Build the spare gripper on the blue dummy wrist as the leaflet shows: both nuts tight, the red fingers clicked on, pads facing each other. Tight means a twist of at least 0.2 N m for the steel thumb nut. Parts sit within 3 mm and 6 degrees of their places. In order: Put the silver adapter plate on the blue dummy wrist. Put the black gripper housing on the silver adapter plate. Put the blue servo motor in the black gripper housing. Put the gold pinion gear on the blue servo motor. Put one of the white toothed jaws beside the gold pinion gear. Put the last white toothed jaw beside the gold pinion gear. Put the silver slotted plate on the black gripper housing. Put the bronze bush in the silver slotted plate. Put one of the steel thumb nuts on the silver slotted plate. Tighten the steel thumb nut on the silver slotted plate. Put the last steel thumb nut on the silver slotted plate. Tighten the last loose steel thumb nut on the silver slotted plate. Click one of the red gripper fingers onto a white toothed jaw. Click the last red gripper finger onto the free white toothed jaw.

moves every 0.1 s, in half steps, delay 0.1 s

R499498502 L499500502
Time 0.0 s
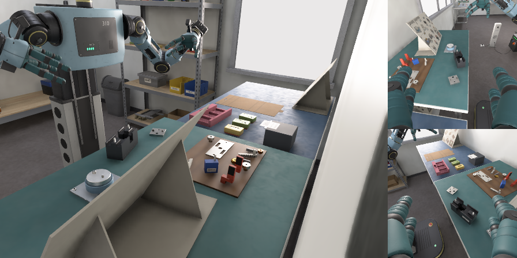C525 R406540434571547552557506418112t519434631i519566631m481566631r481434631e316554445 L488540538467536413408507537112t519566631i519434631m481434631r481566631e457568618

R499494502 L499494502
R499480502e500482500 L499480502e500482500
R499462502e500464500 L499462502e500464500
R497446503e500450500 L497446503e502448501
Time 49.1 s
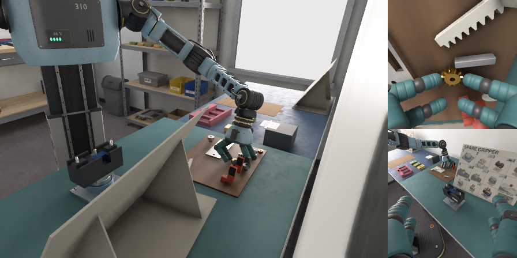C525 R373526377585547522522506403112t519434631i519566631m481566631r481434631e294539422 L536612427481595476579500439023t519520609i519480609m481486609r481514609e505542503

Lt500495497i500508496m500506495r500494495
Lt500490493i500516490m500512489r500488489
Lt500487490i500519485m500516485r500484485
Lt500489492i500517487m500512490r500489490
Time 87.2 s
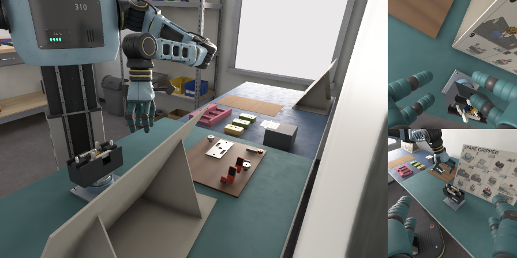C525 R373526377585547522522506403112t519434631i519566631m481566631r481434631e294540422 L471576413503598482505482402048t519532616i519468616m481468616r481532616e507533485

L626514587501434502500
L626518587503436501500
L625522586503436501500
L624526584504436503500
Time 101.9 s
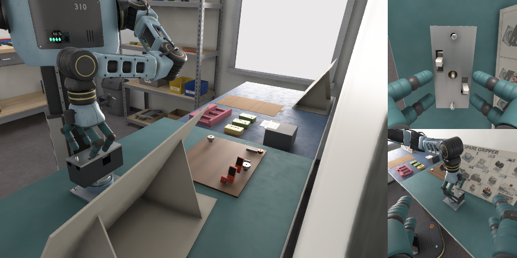C525 R373526377585547522522506403112t519434631i519566631m481566631r481434631e294539422 L438583392500600500586500449049t519533616i519467617m481468617r481532616e482536455

hold
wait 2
Lt500501501
Lt500505505i500495505m500495505r500505505
Lt500515512i500485512m500485512r500515512
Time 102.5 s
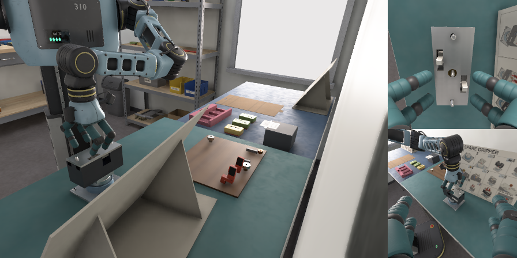C525 R373526377585547522522506403112t519434631i519566631m481566631r481434631e294539422 L439581392500600500586500449050t519533616i519467616m481467616r481533616e482536455

Lt500525514i500474514m500474514r500526514
Lt500526510i500473510m500473510r500528510
Lt500516503r500519504
Lt500508500i500490501m500490501r500510501
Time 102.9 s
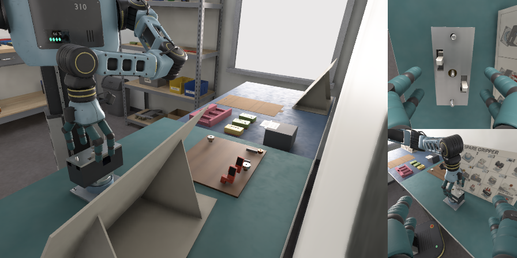C525 R373526377585547522522506403112t519434631i519566631m481566631r481434631e294539422 L439581392500600500586500449097t519558631i519444630m481444630r481556630e482536455

Li500496500
hold
L501496502t500495500i500506500m500506500r500494500
L504482503498500501500t500488500i500512500m500512500r500488500
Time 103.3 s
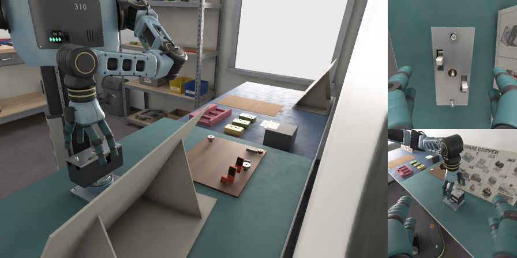C525 R373526377585547522522506403112t519434631i519566631m481566631r481434631e294539422 L439581392500600500586500449112t519566631i519434631m481434631r481566631e482536455

L510468506496498500500t500488500i500512500
L531460518487490500500t500489499i500511499m500510499r500490499
L560458531477478498500t500489500i500511500m500510500r500490500
L591464544474468497500t500488500i500511500m500511500r500489500
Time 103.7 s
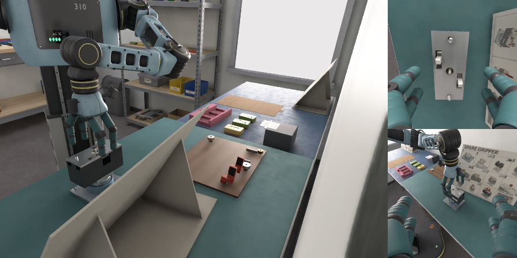C525 R373526377585547522522506403112t519434631i519566631m481566631r481434631e294539422 L441576393500600495588497452087t519551631i519448631m481447631r481553631e485535456

L613470553477460498500t500488500i500512500m500511500r500488500
L628478560481456498500t500488500i500511500m500511500r500489500
L635484561486452498500t500488500i500511500m500511500r500489500
L640490562490450498500t500488500i500512500m500511500r500489500
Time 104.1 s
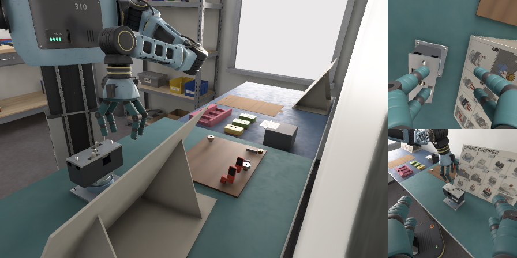C525 R373526377585547522522506403112t519434631i519566631m481566631r481434631e294540422 L461571402504598481596491475059t519536631i519461631m481459631r481540631e499535471

L643492563492448497500t500489500i500512500m500512500r500488500
L643496563495448498500t500495500i500511500m500512500r500488500
L643500563495450498500t500496500i500505500m500505500r500494500
L643504563495450498500i500504500m500506500r500495500
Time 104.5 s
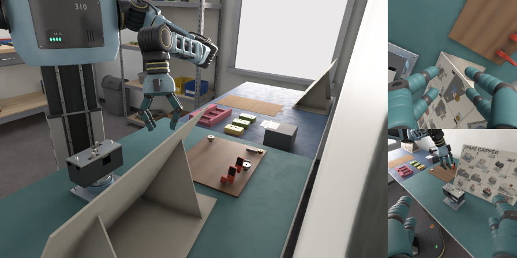C525 R373526377585547522522506403112t519434631i519566631m481566631r481434631e294540422 L485570412511597478599490505035t519525631i519473631m481472632r481527632e509533490

L643506563495450498500t500495499i500505499m500505499r500495499
L640508562495450498500t500499500i500502500m500503500r500498500
L640510562494450496500t500501500
L640514562494450496500
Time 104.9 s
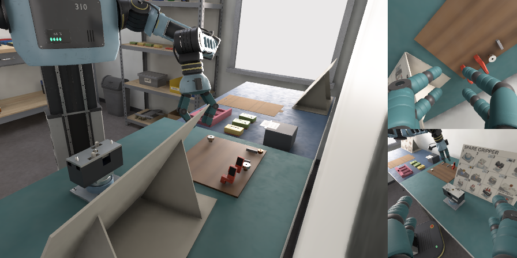C525 R373526377585547522522506403112t519434631i519566631m481566631r481434631e294539422 L513572423518596479592491538029t519522631i519477631m481476631r481524631e513528510

L640520562494450496500t500501500
L637524561492452497500
L637528560492452497500
L635536561490452498500
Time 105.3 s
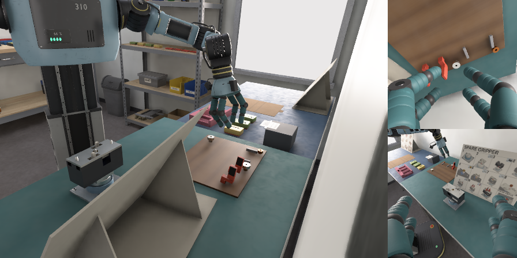C525 R373526377585547522522506403112t519434631i519566631m481566631r481434631e294539422 L535575432524595481579492561031t519524631i519476631m481476632r481524631e513524518

L629542559490454498500
L618550553490458498500
L603556545491464500500
L580560536492472502500
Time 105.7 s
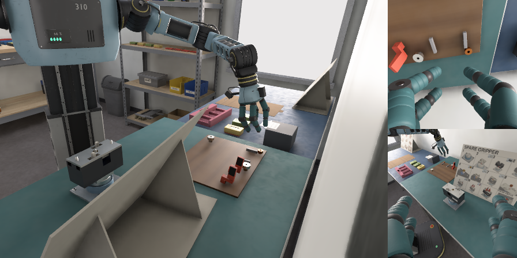C525 R373526377585547522522506403112t519434631i519566631m481566631r481434631e294539422 L557583442529594483560496580031t519524631i519476631m481476632r481524631e512524521

L561560528494480501500
L536556518496486500500
L518548509
L506532504
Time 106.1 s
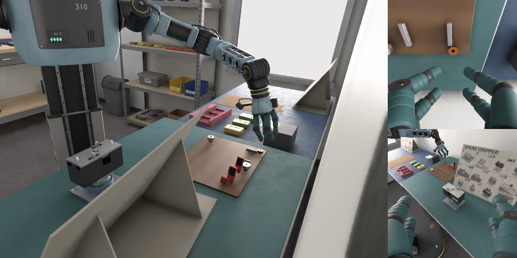C525 R373526377585547522522506403112t519434631i519566631m481566631r481434631e294539422 L568594446530594483550500587031t519524631i519476631m481476632r481524631e511528519

hold
L498506501
hold
hold
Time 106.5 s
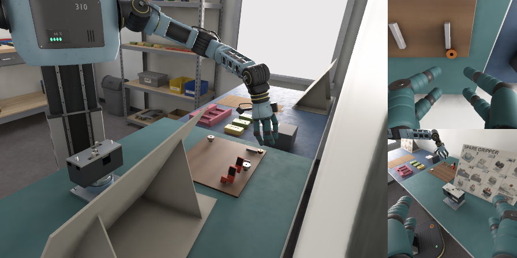C525 R373526377585547522522506403112t519434631i519566631m481566631r481434631e294539422 L569596446530594484549500587031t519524631i519476631m481476632r481524631e511529518

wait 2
L498498501
L497498499
L496496497
hold
L498498501
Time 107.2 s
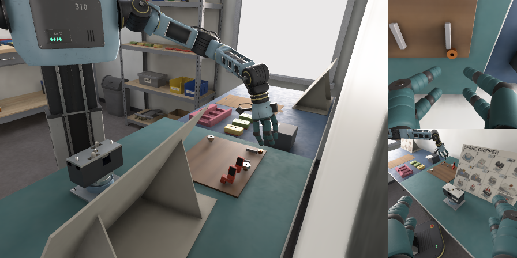C525 R373526377585547522522506403112t519434631i519566631m481566631r481434631e294539422 L568596446530594483549500587031t519524631i519476631m481476632r481524631e511529518

hold
hold
L497516504498500501500
L496532504
L496544504
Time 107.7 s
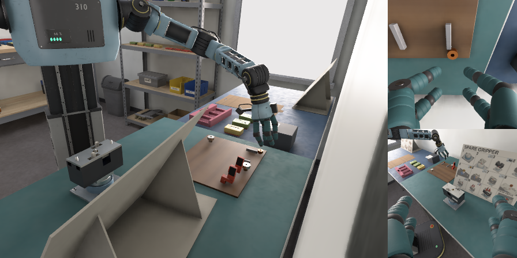C525 R373526377585547522522506403112t519434631i519566631m481566631r481434631e294539422 L568597446530594483549500587031t519524631i519476631m481476632r481524631e511529518

L496542504
L497538504
L497530504
L499518503
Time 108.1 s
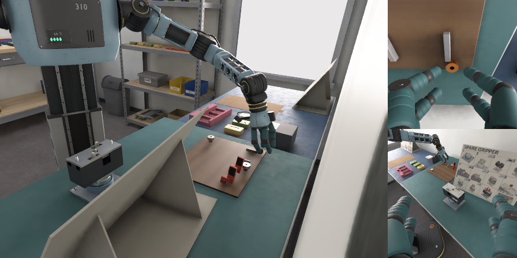C525 R373526377585547522522506403112t519434631i519566631m481566631r481434631e294539422 L568605446529594483550500587031t519524631i519476631m481476632r481524631e510532517

hold
hold
hold
L497498499500498500500t500494500i500507500m500507500r500493500
Lt500497500i500503499m500503499r500497499
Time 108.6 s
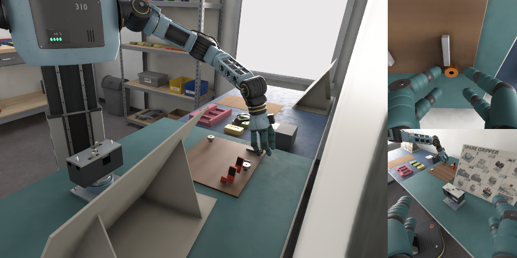C525 R373526377585547522522506403112t519434631i519566631m481566631r481434631e294539422 L568606447530594483549500587031t519523631i519476631m481476632r481524631e510533516

Lt500495499i500509498m500509498r500491498
Lt500495500i500506500m500506500r500494500
L498498501499500498500i500504500r500496500
Lt500496501i500503501m500504501r500497501
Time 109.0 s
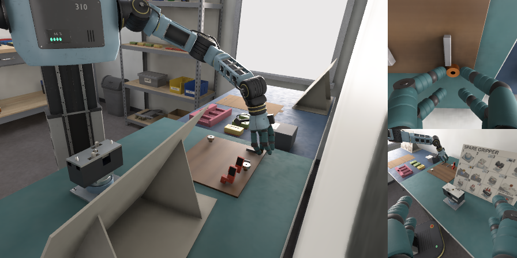C525 R373526377585547522522506403112t519434631i519566631m481566631r481434631e294539422 L568606446530594483549500587017t519517631i519484631m481484631r481516631e510533516

Lt500499499i500502499m500502499r500498499
Lt500496498i500509497m500507497r500492497
Lt500492496i500515494m500512494r500487495
Lt500490496i500516493m500513494r500487494
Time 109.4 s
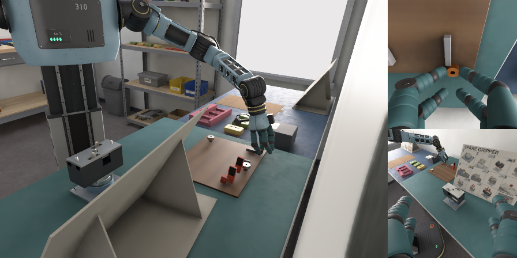C525 R373526377585547522522506403112t519434631i519566631m481566631r481434631e294539422 L568606446530594483549500587015t519516631i519485631m481489630r481511629e510533517

L498488501t500489496i500516493m500510495r500490495
L498472501m500507497r500493497
L493450499500502500500
L481430494500504500500
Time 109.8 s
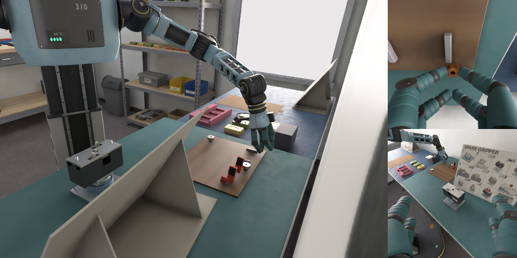C525 R373526377585547522522506403112t519434631i519566631m481566631r481434631e294539422 L568604446530594483549500587013t519515630i519486631m481494627r481506627e510532517

L461416484502510499500
L433410473503516501500
L407414461503522501500
L388422453504526503500
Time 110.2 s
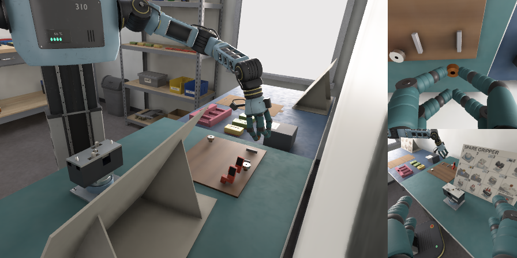C525 R373526377585547522522506403112t519434631i519566631m481566631r481434631e294539422 L560590443530594482554499584013t519515630i519486631m481494628r481506628e511527521

L373434447504530503500
L367446443504532503500e505496484
L362456441502534504500
L361462439502534504500
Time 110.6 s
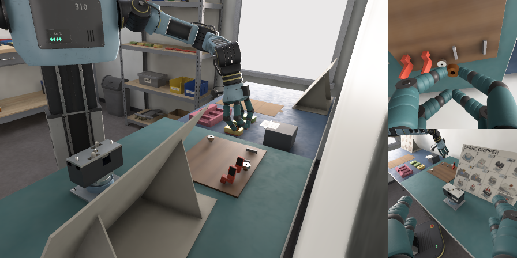C525 R373526377585547522522506403112t519434631i519566631m481566631r481434631e294539422 L539579433526594479568498573013t519515630i519486631m481494628r481506628e512524521

L359468440502536504500
L356472439502536504500
L356476439502536504500
L356480439500534504500
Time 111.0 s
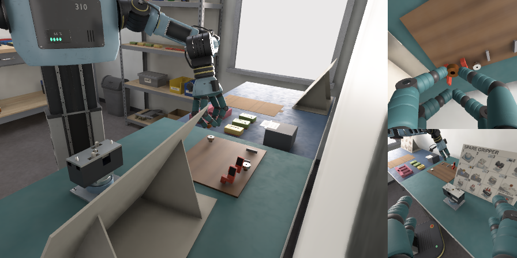C525 R373526377585547522522506403112t519434631i519566631m481566631r481434631e294539422 L514573423520595475582498558013t519515630i519486631m481494628r481506628e512528514

L356484439500536504500
L358486438499536503500
L359490440499536503500
L359492440496534502500
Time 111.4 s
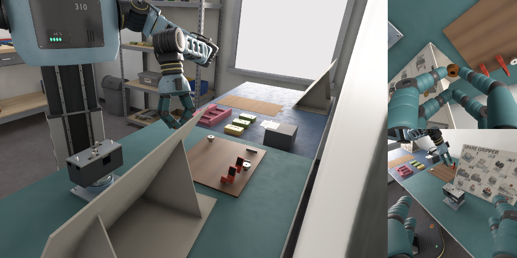C525 R373526377585547522522506403112t519434631i519566631m481566631r481434631e294539422 L489571412513595472592499539013t519515630i519486631m481494628r481506628e510534499

L359496440496534502500
L359498440496534502500e456516401
L365502444496534502500
L375506450496532500500
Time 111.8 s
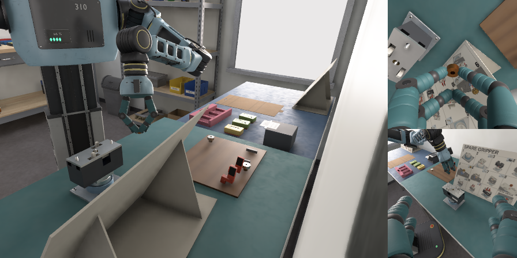C525 R373526377585547522522506403112t519434631i519566631m481566631r481434631e294539422 L465570401506595469598500520013t519515630i519486631m481494628r481506628e503539482

L391508456496528500500
L406512464496524500500
L427514469496518500500
L445518478496514500500
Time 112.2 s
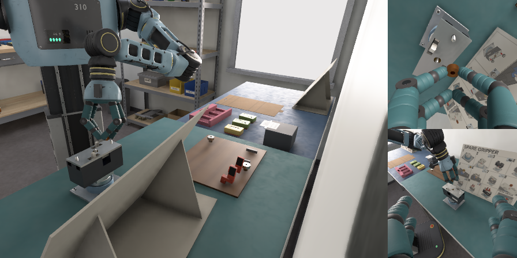C525 R373526377585547522522506403112t519434631i519566631m481566631r481434631e294540422 L446572393502594467600500504013t519515630i519486631m481494628r481506628e494540469

L465518488
L483512497498504501500
L496504500
L501500502
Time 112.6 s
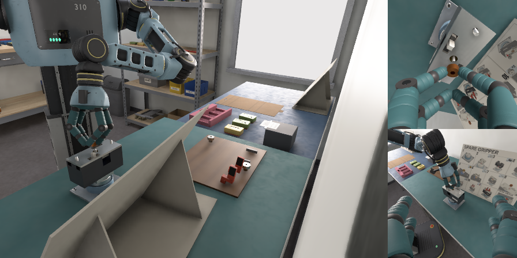C525 R373526377585547522522506403112t519434631i519566631m481566631r481434631e294540422 L440575391500594466600500499013t519515630i519486631m481494628r481506628e490541465

hold
hold
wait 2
L503498505
hold
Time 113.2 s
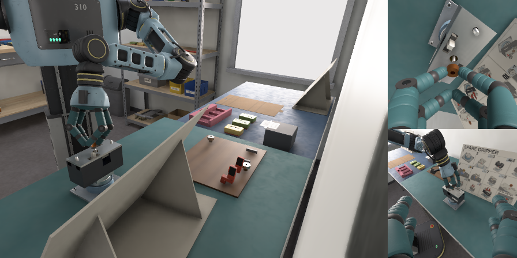C525 R373526377585547522522506403112t519434631i519566631m481566631r481434631e294540422 L440575390500594465600500499013t519515630i519486631m481494628r481506628e490541465

hold
hold
hold
L501506506499500503500
L502510508500500504500
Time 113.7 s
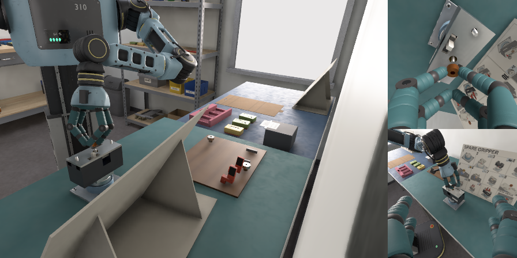C525 R373526377585547522522506403112t519434631i519566631m481566631r481434631e294540422 L440575391500594465600500499013t519515630i519486631m481494628r481506628e490541465

L504512507500500504500
L503512505t500491497i500517493
L502512504
L499512503
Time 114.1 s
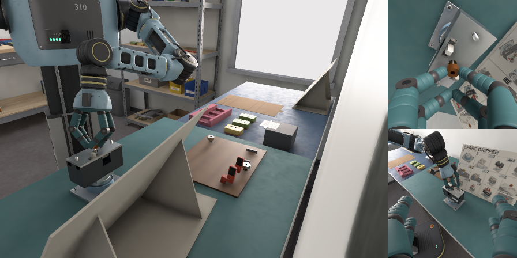C525 R373526377585547522522506403112t519434631i519566631m481566631r481434631e294540422 L440577391498594465600502499013t519515630i519486630m481494628r481506628e491542467

L499512503
L501512502
L502508504
hold
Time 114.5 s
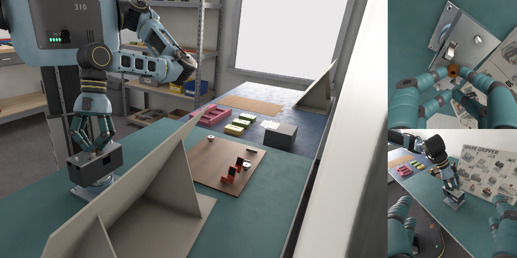C525 R373526377585547522522506403112t519434631i519566631m481566631r481434631e294540422 L440579391498594466600502499013t519515630i519486630m481494628r481506628e490543467

hold
hold
L501498502
hold
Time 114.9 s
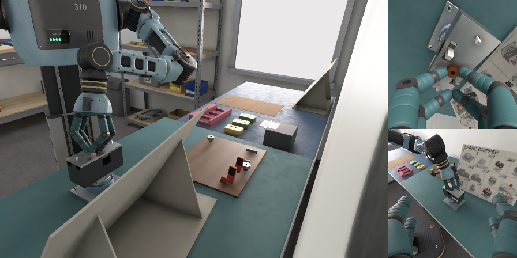C525 R373526377585547522522506403112t519434631i519566631m481566631r481434631e294540422 L440579391498594465600502499013t518515630i519486631m481494628r481506628e490543467

hold
hold
Lt500494498i500510496m500504498r500496498
Lt500499500i500502500m500501500r500499500
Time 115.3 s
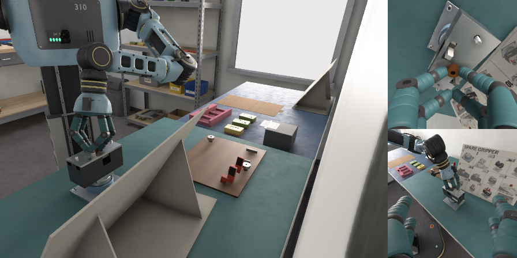C525 R373526377585547522522506403112t519434631i519566631m481566631r481434631e294540422 L440579391498594466600502499013t518515630i519486631m481494628r481506628e490543467

Lt500502500i500498500m500498500r500502500
Lt500504500i500496500m500496500r500504500
Lt500506500i500494500m500491501r500509501
Lt500507500i500494500m500489502r500511502
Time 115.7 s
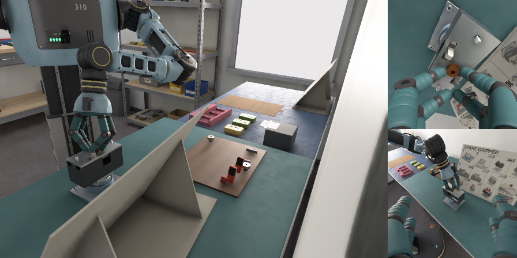C525 R373526377585547522522506403112t519434631i519566631m481566631r481434631e294540422 L440579391498594465600502499019t518518631i519483631m481491628r481509628e490543467

Li500496500m500490502r500510502
Lm500493502r500507502
Lt500502501m500495502r500505502
Lm500497501r500503501
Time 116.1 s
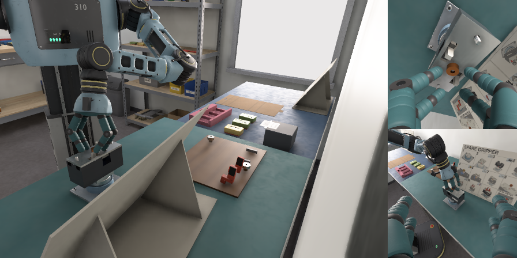C525 R373526377585547522522506403112t519434631i519566631m481566631r481434631e294540422 L440579391498594465600502499030t518524631i519478631m481480630r481520631e490543467

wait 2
L501486502t500506500i500495500m500495500r500505500
L504470504m500495500r500505500
L520462519501494502500t500502500
L543466537504486503500t500498500
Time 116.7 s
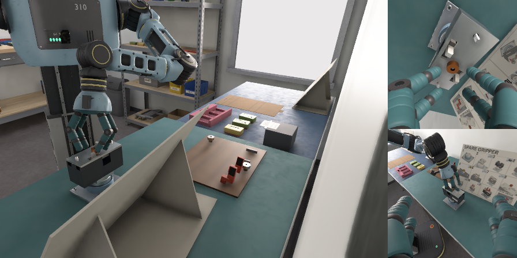C525 R373526377585547522522506403112t519434631i519566631m481566631r481434631e294540422 L440577391498594465600502499037t518529631i519475631m481476631r481524631e491542467

L570478561506476504500
L592486577506468504500
L607494590508462503500
L613500598508460503500
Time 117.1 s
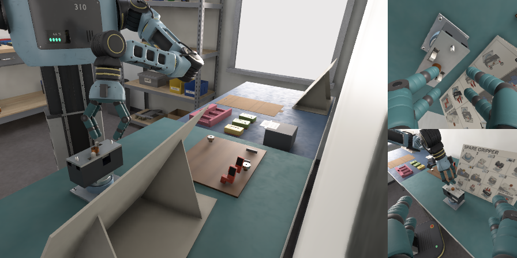C525 R373526377585547522522506403112t519434631i519566631m481566631r481434631e294540422 L450572400500595467599504511037t518527631i519473631m481474631r481526631e497542475

L617504601510458502500
L617506601509458500500
L615508602509458500500
L616512603507458501500
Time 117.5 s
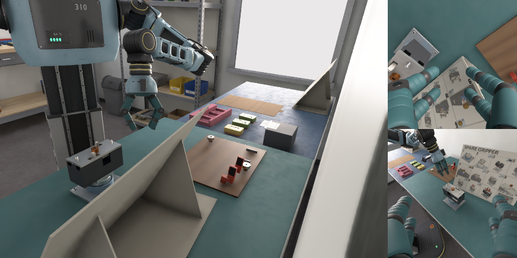C525 R373526377585547522522506403112t519434631i519566631m481566631r481434631e294540422 L470573416505596472594505534037t518527631i519473631m481474631r481526631e506540494

L614514604506458499500
L614518604506456499500
L611520603506458499500
L611524603506458499500
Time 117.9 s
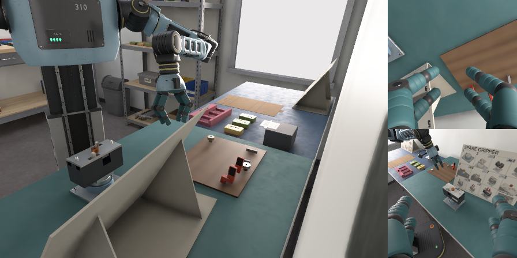C525 R373526377585547522522506403112t519434631i519566631m481566631r481434631e294540422 L490575433511597477582504557037t518527631i519473631m481474631r481526631e511531517

L608530601506460499500
L604536598506460499500
L594540592504464500500
L585544581504468500500
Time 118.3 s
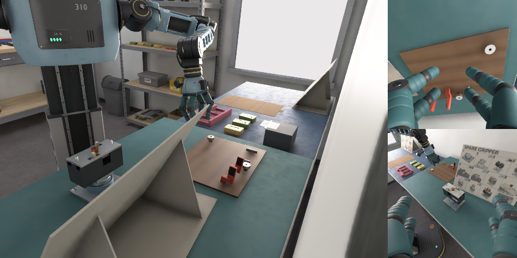C525 R373526377585547522522506403112t519434631i519566631m481566631r481434631e294540422 L510581451516597484566502575037t518527631i519473631m481474631r481526631e510515534

L567550567504474503500
L550554551504480503500
L532552533504488503500
L517544521503492501500
